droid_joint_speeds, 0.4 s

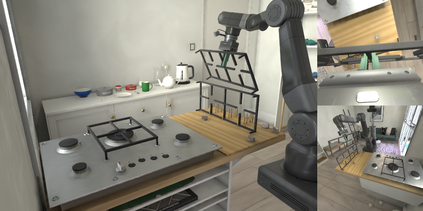R joints 3 31 51 16 98 -85, 608 -35 343, 2 27 -96, 99 -11 -1, 9. Torso joints 459. Base. Camera -428 799 519, 88 -37 -30, -40 -92 -4

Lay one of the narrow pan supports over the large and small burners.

[-0.53, -0.20, 0.30, -0.21, -0.33, 1.18, 1.00, 0.000, 0.000, 0.000, 0.000]
